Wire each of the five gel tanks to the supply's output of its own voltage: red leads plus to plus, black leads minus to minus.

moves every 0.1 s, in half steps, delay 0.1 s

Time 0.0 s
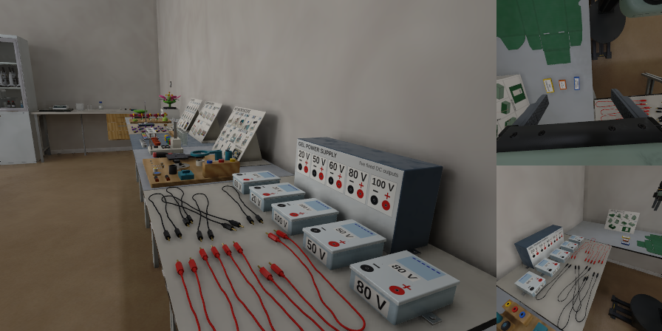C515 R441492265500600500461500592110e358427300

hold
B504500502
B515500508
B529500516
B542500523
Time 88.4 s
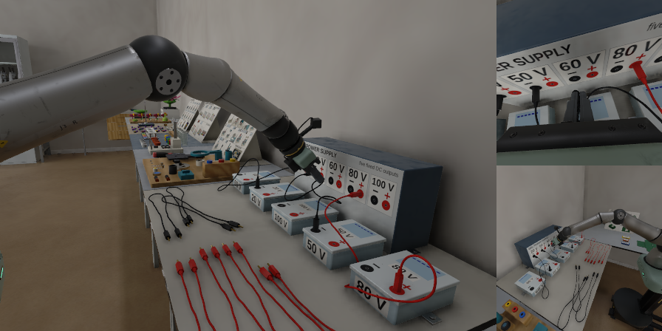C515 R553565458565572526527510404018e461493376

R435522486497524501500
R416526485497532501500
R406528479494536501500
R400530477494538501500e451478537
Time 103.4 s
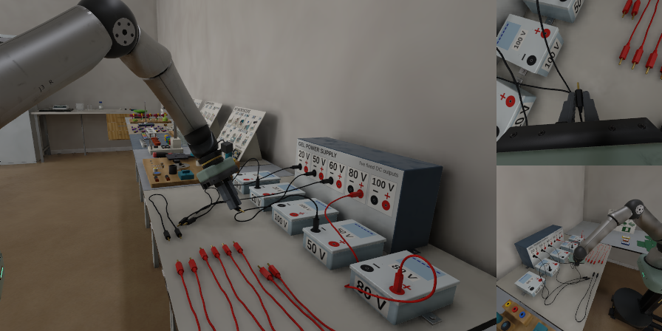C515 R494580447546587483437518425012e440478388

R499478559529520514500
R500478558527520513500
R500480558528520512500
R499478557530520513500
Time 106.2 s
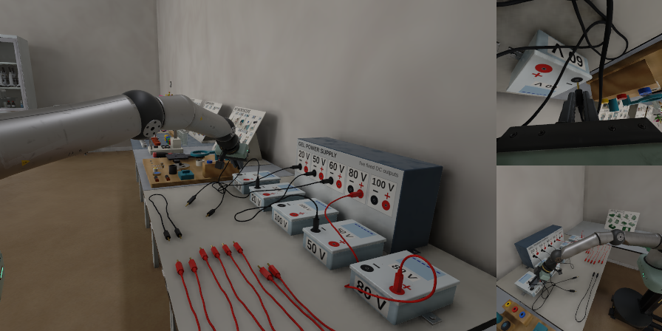C515 R493573526521568570405497531012e444516404

hold
hold
hold
R503502502
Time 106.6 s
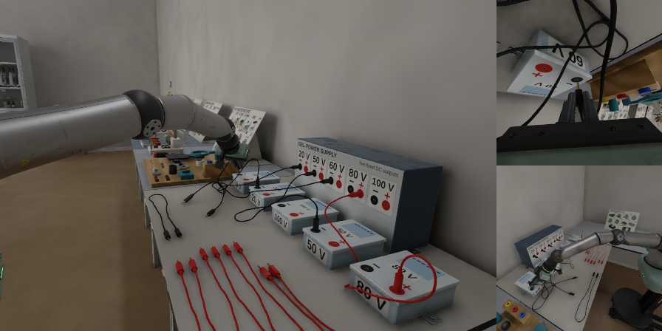C515 R493573526521568570405497531012e444516403

R504506505
R502506504
R502504501
R501504498
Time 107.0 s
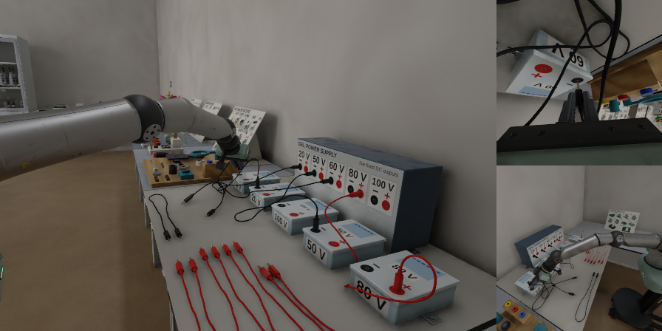C515 R493574526521568570405497531012e444518404

R500510500
R500512500
R500512500
R500508500
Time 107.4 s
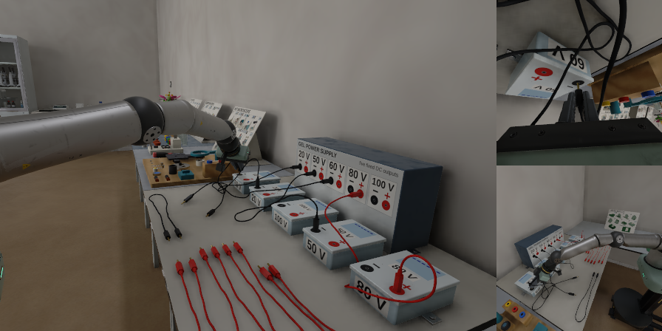C515 R493576526521568570405497531012e444519404

R500506500
hold
hold
R500512500
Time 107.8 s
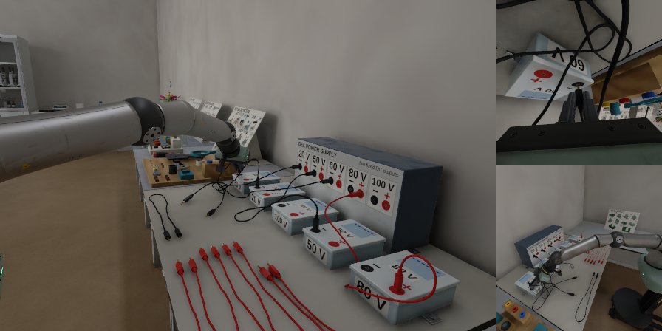C515 R493576526521568570405497531012e444519404

R500520500
R500526500
R499526497
R498532496
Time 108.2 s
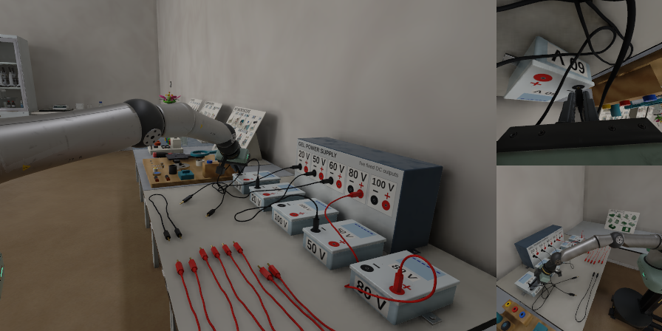C515 R493578526521567571405497531012e444520404

R498536496494500501500
R497532498
R497528498
R497520498
